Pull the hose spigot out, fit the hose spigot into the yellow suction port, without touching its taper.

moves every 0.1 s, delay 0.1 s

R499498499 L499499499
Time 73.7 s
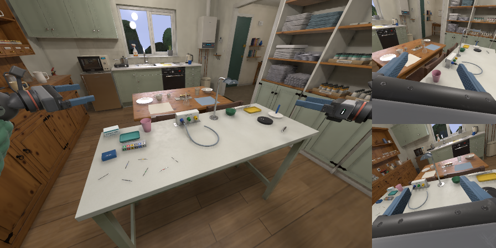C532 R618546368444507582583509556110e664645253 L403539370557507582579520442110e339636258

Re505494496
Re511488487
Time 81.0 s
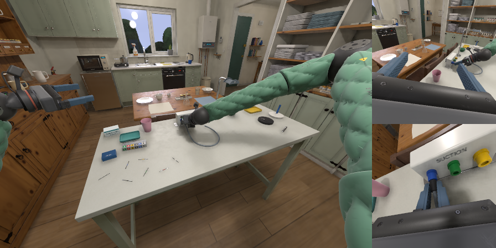C532 R498605419458560568590523536014e627510349 L403539369557507582579519442110e340636257

R506498487
R507498484
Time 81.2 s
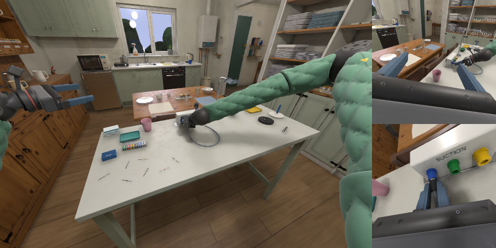C532 R498605417458560568590523536014e628510348 L403539368557507582579519442110e340635257

R508498485
R512499491e505501497
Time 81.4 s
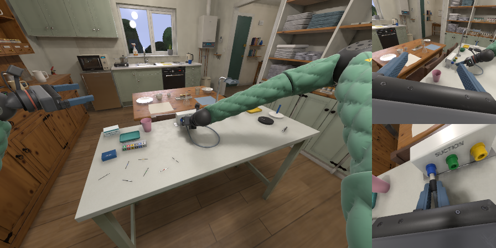C532 R500605414458560568590523536014e630510348 L403539368557507582579519442110e340636257

R519500497e509502494
R529500504e518503489
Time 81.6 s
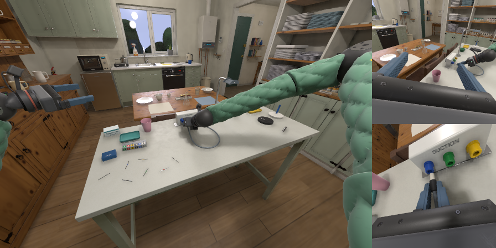C532 R503605414458560568590523536014e633510346 L403539369557507582579519442110e340636257

R537499510e523504485
R540498514e523504484 L502498499
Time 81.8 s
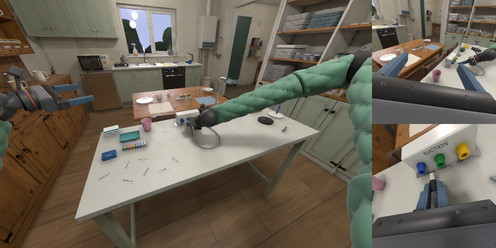C532 R510606415458560568590523536014e638511342 L403539369557507582579519442110e340636257

R538498516e519503486
R529499516e512502491
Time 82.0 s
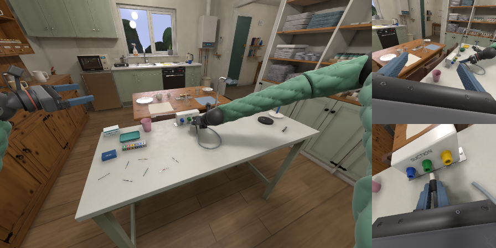C532 R518605419457560568590523536014e643511338 L403539369557507582579519442110e339636257

R519499514e504501497
R509499508e498500502 L500499499
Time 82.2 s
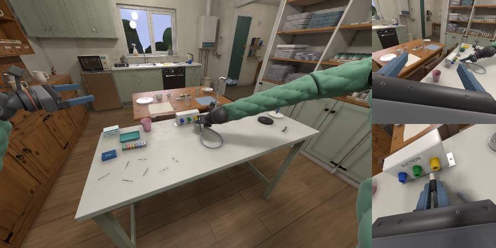C532 R522605422457560568590523536014e645511336 L403539369557507582579519442110e339636257

hold
hold
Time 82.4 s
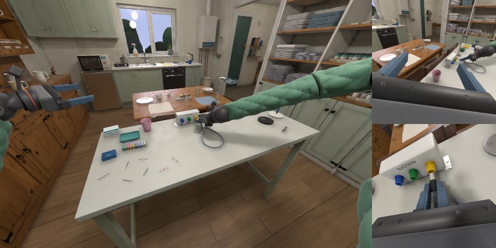C532 R523606423458560568590523536014e645511336 L403539369557507582579519442110e340636257

hold
R501498499
